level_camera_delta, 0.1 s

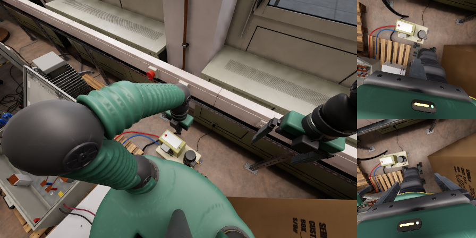R 302 405 127, 0 100 0, 82 0 -57, 110. L 3 590 278, 0 100 0, 82 0 -57, 0. Base. Head 35 60. Camera 1747, 0 87 50, 100 0 0

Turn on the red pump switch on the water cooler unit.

R500524500 L499524500500500500501 B500500500
